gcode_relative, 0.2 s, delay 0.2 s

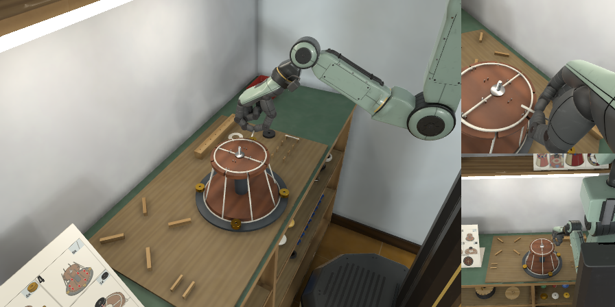R 485 127 195, -5 17 -98, 97 25 -1, 0, tips 22 46 128, 25 63 130, 9 54 76, -14 51 68. Base. Camera 105 840 779, 42 -65 -63, -86 -51 -5

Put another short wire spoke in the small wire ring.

G91 G1 X0.5 Y14.3 Z-5.4 A0.0 B-0.3 C-5.0 S0.0
